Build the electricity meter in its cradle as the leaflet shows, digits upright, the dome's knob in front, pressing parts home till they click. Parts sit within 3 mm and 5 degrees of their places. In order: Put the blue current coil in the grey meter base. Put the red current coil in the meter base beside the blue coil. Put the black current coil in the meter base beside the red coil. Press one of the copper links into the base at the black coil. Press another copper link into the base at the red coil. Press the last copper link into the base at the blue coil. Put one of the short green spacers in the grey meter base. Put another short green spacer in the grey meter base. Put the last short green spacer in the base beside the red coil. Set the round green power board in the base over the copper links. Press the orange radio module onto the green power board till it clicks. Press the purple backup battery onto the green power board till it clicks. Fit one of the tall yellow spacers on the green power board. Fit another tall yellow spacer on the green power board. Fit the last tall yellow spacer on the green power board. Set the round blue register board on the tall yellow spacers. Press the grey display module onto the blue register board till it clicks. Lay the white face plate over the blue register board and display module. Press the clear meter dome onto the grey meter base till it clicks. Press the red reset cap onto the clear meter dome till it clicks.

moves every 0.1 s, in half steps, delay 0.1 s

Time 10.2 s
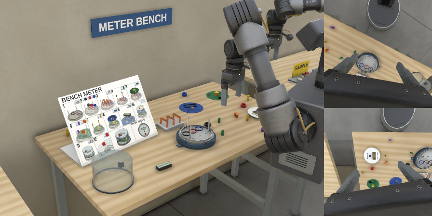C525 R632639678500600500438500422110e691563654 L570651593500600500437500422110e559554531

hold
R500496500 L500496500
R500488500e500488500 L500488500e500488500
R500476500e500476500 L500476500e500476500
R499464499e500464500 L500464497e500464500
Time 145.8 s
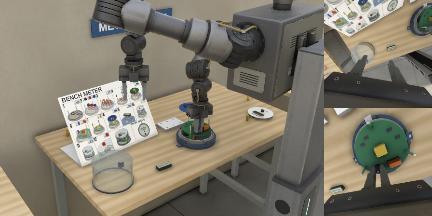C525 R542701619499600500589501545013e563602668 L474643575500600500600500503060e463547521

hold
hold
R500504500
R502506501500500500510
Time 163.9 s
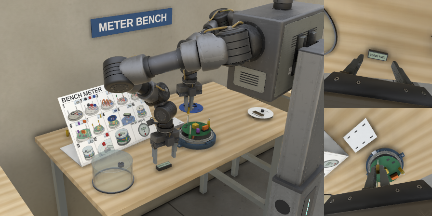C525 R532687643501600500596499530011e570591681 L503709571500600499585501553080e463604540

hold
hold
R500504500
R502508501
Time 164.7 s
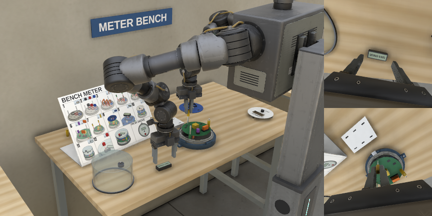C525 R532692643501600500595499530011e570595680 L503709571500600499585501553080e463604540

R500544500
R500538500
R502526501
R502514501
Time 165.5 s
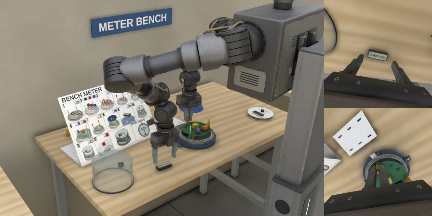C525 R532700643500600500595500530011e570601679 L503709571500600499585501553080e463604540

hold
hold
R501492498 L496492502500500500460
R501482498 L487482507500502500460
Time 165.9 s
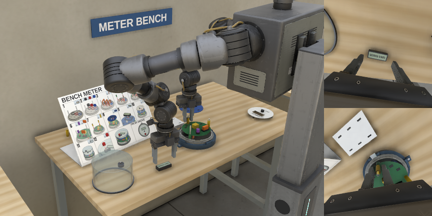C525 R532700643500600500595500530022e570601679 L503708571500600499585501553077e463604540

R502468504 L471464515502502501460
R506454509 L453442525500504500467
R517448523 L442426533500506500500
R533452543 L435418536500506500500
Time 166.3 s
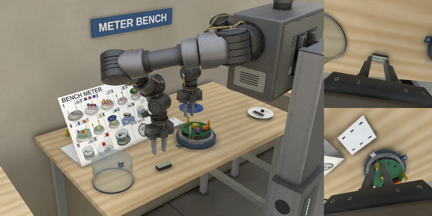C525 R534692645500600500595500530022e572595683 L494697576500600500587500550030e460594538

R550462563500500500512e547462561 L435418536500506500500e490424493
R560470576e562464567 L434416537500506500500
R566476585e573470569 L434416537500506500500
R566480585 L435416536500506500500
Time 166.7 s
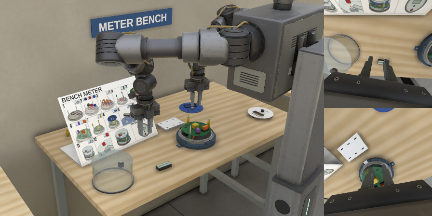C525 R545685660500600500595500530034e584587697 L480680584500600500589500546030e459578536

R563484586 L432416536499506502500
R562488590 L430416535499508502500
R559494591 L432416536500508500500
R556498585 L435418536500506500500
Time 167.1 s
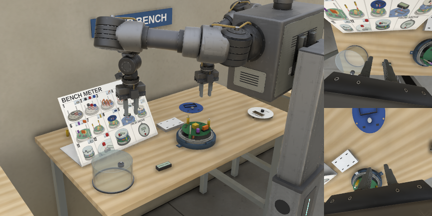C525 R558682679500600500595500530034e603584708 L465662591500600500591500541030e459566537

R547500571 L435420536500506500500
R532500550e541488516 L439424534499506502500
R517498528 L448436528499504502500
R504498511 L463454519500504500500
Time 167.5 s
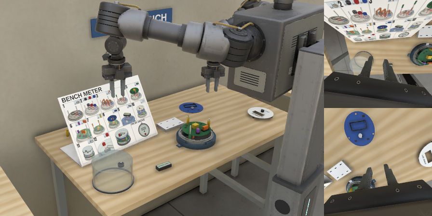C525 R566682690500600500595500530034e613582712 L453646599500600500593500538030e461557541

L477474510
L490490503
hold
hold
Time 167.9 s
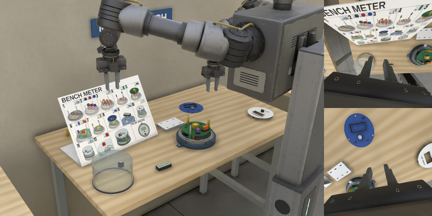C525 R566682691500600500595500530034e613582712 L450642600500600500593500537030e462556543

hold
B503500500
B513500500
B526500500
B539500500
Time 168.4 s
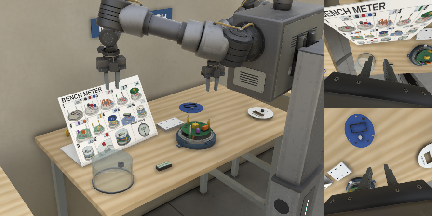C525 R564681692500600501595500530034e609582716 L448641601499600501593500537030e458556546

B549500500
B555500500
B558500501
B557500501
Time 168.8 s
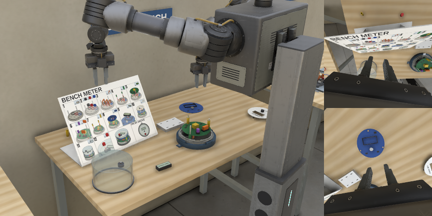C525 R548682708500600500595500530034e593582732 L431643617500600500593500537030e441556562

B552500500
B546500500
B535500500
B522500500
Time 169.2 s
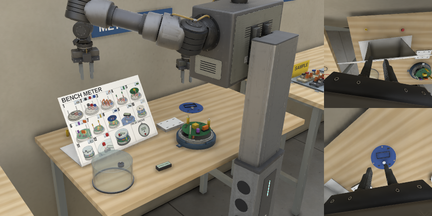C525 R532682723500600500595500530034e578582745 L416643632500600500593500537030e427556576

hold
hold
hold
hold
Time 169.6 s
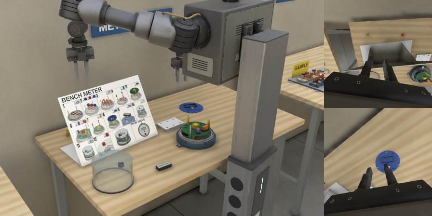C525 R529682725500600500595500530034e577582747 L413642634500600500593500537030e426556577

hold
hold
hold
hold
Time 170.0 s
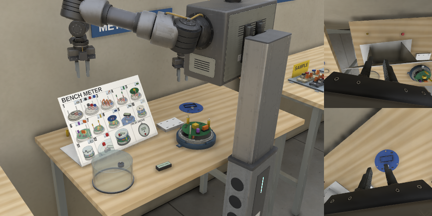C525 R529682725500600500595500530034e577582747 L413643634500600500593500537030e426556577

hold
R502500497 L502498497
R500512500e500512500 L500512500e500512500
R499528502e500528500 L499530502e500528500
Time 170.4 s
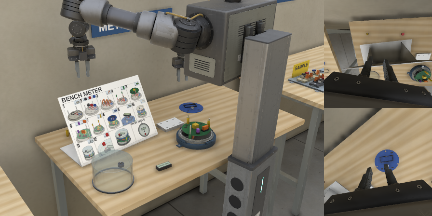C525 R530682724500600500595500530034e577583747 L414642634500600501593500537030e426556577

R499544502e500542500 L499546502e500542500
R499552502e500550500 L499552502e499550502
R500550500e498548499 L500548500e499548502
R501542498e500542500 L501542498e500542500
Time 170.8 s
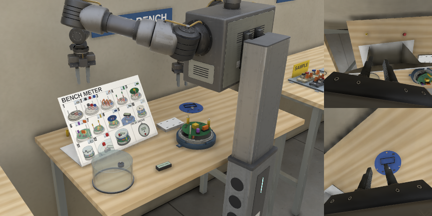C525 R530692725500600500595500530034e577593747 L413652634500600500593500537030e425566577

R501540498e500540500 L501540498e501540498
R500532500e502536501 L500532500e501538498
L500514500
R500502500 L500502500
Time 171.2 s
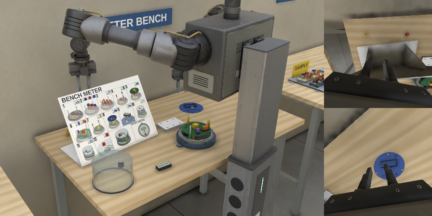C525 R530700725500600500595500530034e577599747 L413660634500600500593500537030e426573577

hold
hold
hold
R506488502 L492514501500490500500e501502506
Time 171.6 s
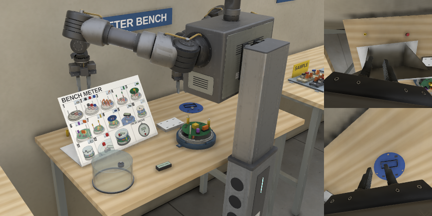C525 R530699725500600500595500530034e577599747 L414660634500600500593500537030e426573577

R514470505 L479530501500476500500e501506511
R524444508 L463550502500460500500e498526519
R534424511 L452566504500446500500e496546525
R540410513 L445584506500438500500e495566529
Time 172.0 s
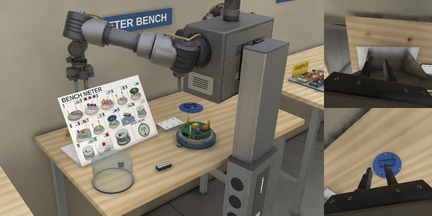C525 R533691726500600500595500530034e583592749 L408667634500600500583500556030e425578581

R543406513 L445592506500438500500e497578530
R545402514e556418500 L449598504500442500500
R545402514e555414494 L454600505502446501500
R545398514e561412489 L456598504500450503500
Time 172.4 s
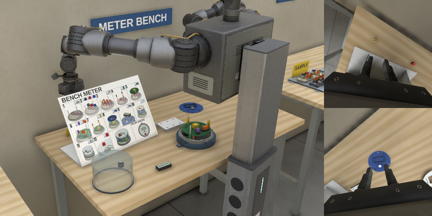C525 R542671729500600501595500530034e596575749 L397687636501600500551500586030e426595589

R545402514e562422485 L460588502500458503500
R543404513e562430482 L470568503500468500500
R539414512e555432477 L480544503500478500500
R531436509e541448479 L490522503500488503500
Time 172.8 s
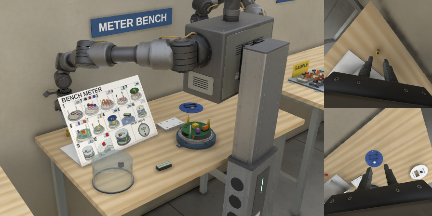C525 R551650732500600500595500530034e609560745 L389703636501600500526500597030e431608599

R519458505e525470487
R509480502e509488494
R502492501
L500502500
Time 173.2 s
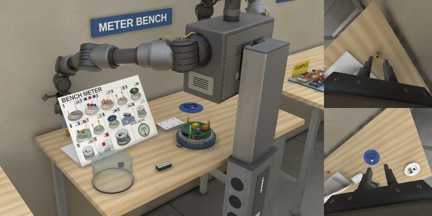C525 R555643732500600500595500530034e613556743 L389705636500600500522500597030e431609599

hold
hold
L501506498
L500516497
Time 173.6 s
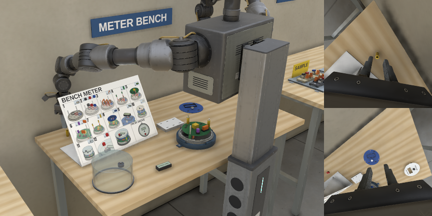C525 R555643733500600500595500530034e613556743 L389705636500600500522500597030e431609599

L500526497501500498500
L500530497
L501532498
L500528500
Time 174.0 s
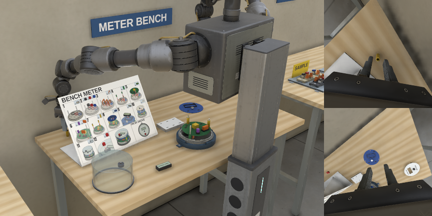C525 R555643733500600500595500530034e612556743 L389711636501600500522499597030e433614601

L500522500
L502516501
L500508500
R500500500
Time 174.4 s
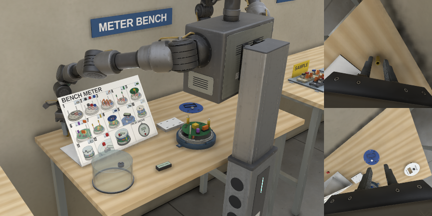C525 R555643733500600500595500530034e612556743 L389715636500600501522499597030e435618603

hold
L500500500500500500470
hold
hold
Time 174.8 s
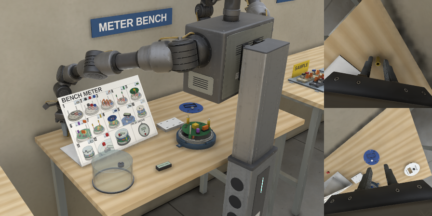C525 R555643733500600500595500530034e612556743 L389715636500600500522499597026e435618603

hold
hold
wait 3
L500490500
L501476498
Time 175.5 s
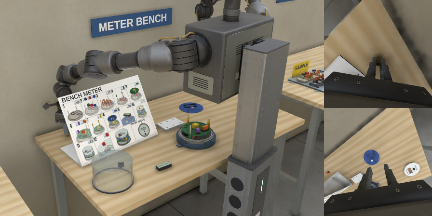C525 R555643733500600500595500530034e612556743 L389715636500600500522499597012e434617603

L507456500498502499500
L514436501498504499500
L526418502500506500500
L538406504500510500500
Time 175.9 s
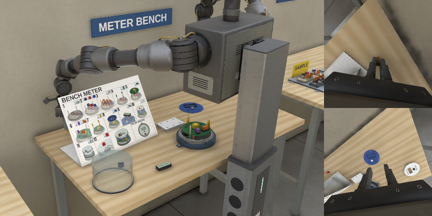C525 R555643733500600500595500530034e612556743 L391705636500600500524500597012e429606595

L545402504501512498500
L546400505500512497500
L546398505498510499500e492422471
L548398506498512499500e499416479
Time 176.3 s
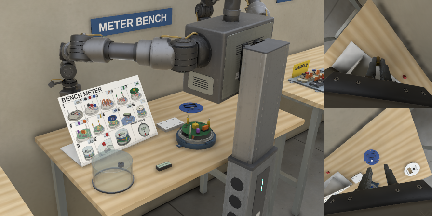C525 R555643733500600500595500530034e612556743 L399684637500600501532499595012e425590586

L548400506498512499500e505412486
L548400506498510499500e510416490
L552402504500508497500e515416494
L556406505e517422491
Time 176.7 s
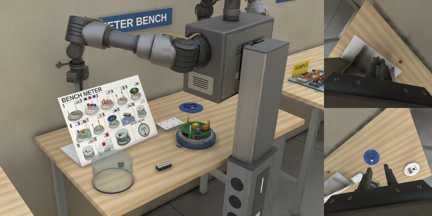C525 R555643733500600500595500530034e612556744 L409663639500600500539500592012e427573583

L565412507498496499500e522420494
L574422509498488499500e524428498
L586432510498480499500e527432501
L593446510500474497500e523448503
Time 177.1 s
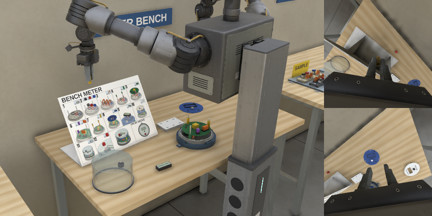C525 R555643733500600500595500530034e612556744 L424645640500600500535500594012e432557582

L597462509501474498500e520462507
L597482509501476498500e522466514
L598510507500484497500e518482526
L595534507e508504536
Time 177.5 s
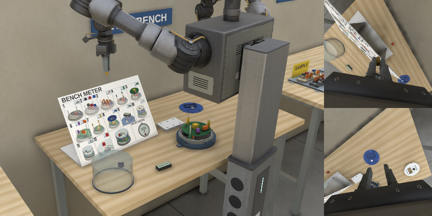C525 R555643733500600500595500530034e612556743 L444638642500600501518499598012e436550584

L592554508
L591562506500502500500
L590564504e501544561
L590562504501504498500e507546566
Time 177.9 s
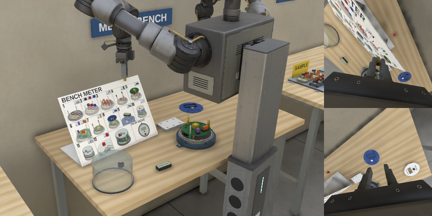C525 R555643733500600500595500530034e612556744 L463650643500600500518500598012e437556596

L590562504
L592564505500504500500
L592562505
L591562506501504498500
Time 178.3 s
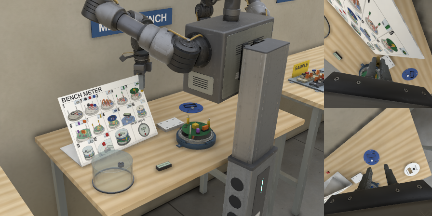C525 R555643733500600500595500530034e612556744 L483663644500600500520500598012e442566613

L585558504
L579554502
L559540502500502500500
L539528502
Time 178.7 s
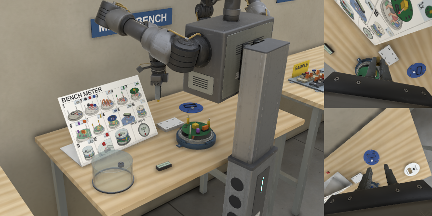C525 R555643733500600500595500530034e612556744 L500675645501600501522499598012e451576628

L518514499
L506504499
hold
hold
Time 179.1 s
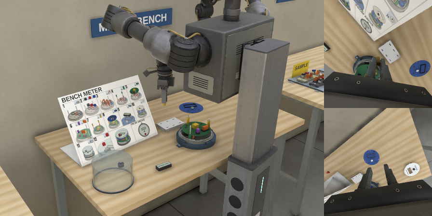C525 R555643733500600500595500530034e612556744 L504678646501600501522499597012e453578630

B499500500
B492500500
B478500500
B462500500
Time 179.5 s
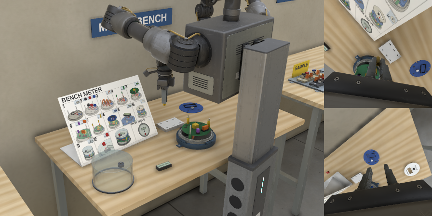C525 R556643732500600500595500530034e615556741 L505678645501600500522500597012e456578627

B451500500
B444500500
L506496492 B442500500
B447500500
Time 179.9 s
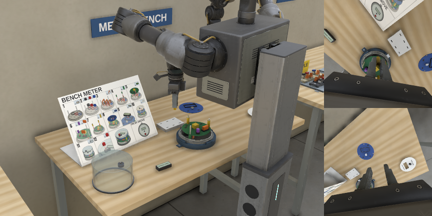C525 R573643716500600500595500530034e632556725 L521677629501600501522499597012e472578612

B456500500
B470500500
B486500500
hold
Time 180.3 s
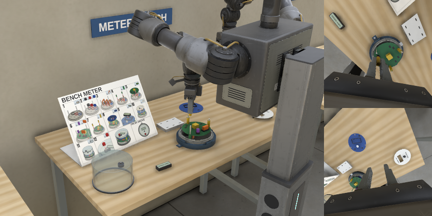C525 R585642704500600501595500530034e642556716 L533677617500600501522499597012e482578602

hold
hold
hold
hold
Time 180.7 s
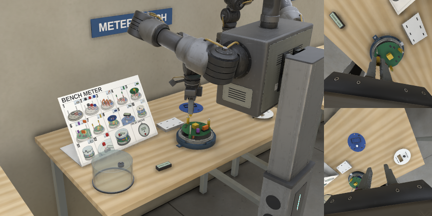C525 R584643706500600500595500530034e642556716 L532678618501600500522500597012e482578602

hold
hold
hold
hold
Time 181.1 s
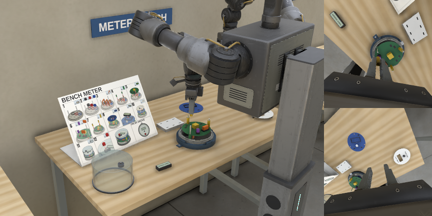C525 R584643705500600500595500530034e642556716 L533678618501600501522499597012e482578602

hold
R493512500 L501510498
R482530501 L501524498
R466556504 L498538499
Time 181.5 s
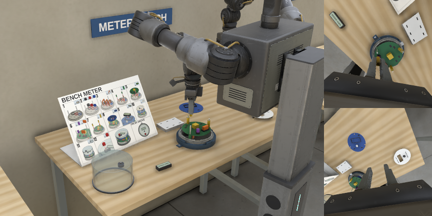C525 R583645705500600500595500530034e639558717 L533679617501600500522499597012e482581603

R454578508 L497542500
R446590509 L499534502
R441594508e424552510 L500522500
R442596506e427554507
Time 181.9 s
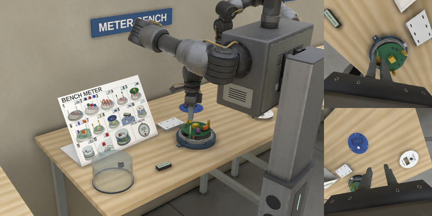C525 R573661707501600500595499530034e625568720 L533687618501600500522500597012e482587604

R442596506e429560504
R444596507e430564499
R441598508e429568494
R440596509e433568489
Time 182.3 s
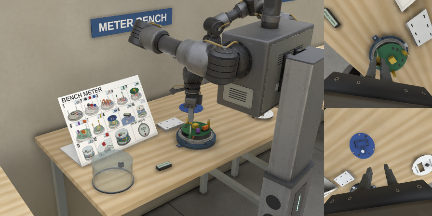C525 R561682708501600500595499530034e609581719 L533687617501600501522499597012e482587604

R441596508e434568485
R444590507
R450584507
R461564505
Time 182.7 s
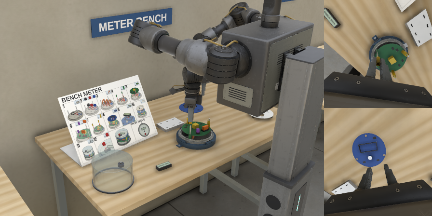C525 R549702710501600500595499530034e595596715 L533687618501600501522499597012e482587604

R474542505
R488520503
hold
hold
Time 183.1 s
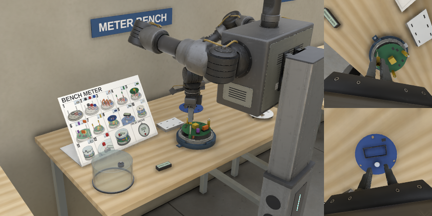C525 R545710711500600500595500530034e592601713 L533687618501600500522499597012e482587604

hold
hold
hold
L500504500
L501508498
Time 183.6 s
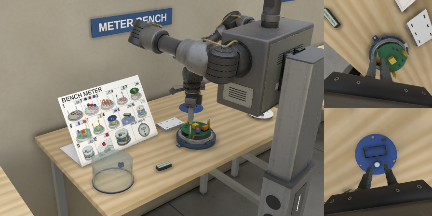C525 R545710711500600500595500530034e592600713 L533687618501600501522499597012e482588604

L500516497
L500522497
R498500499 L498534499
L500544500
